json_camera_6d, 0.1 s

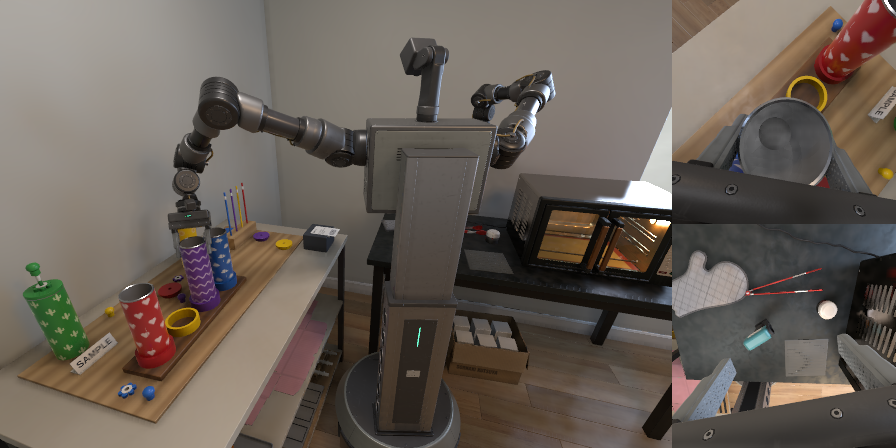R 672 -320 1496, 0 90 43, 100 1 -2, 110. L -425 83 928, 13 99 -3, -96 12 -26, 73. Base. Camera 1532, 0 -90 -43
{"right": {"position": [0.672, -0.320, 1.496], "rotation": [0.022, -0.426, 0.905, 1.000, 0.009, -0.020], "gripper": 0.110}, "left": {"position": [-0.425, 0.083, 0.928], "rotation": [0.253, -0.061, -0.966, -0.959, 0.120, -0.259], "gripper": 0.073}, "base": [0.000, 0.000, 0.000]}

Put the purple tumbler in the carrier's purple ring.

{"right": {"position": [0.673, -0.320, 1.496], "rotation": [0.022, -0.426, 0.905, 1.000, 0.009, -0.020], "gripper": 0.110}, "left": {"position": [-0.425, 0.088, 0.931], "rotation": [0.253, -0.061, -0.966, -0.959, 0.120, -0.258], "gripper": 0.064}, "base": [0.000, 0.000, 0.000]}
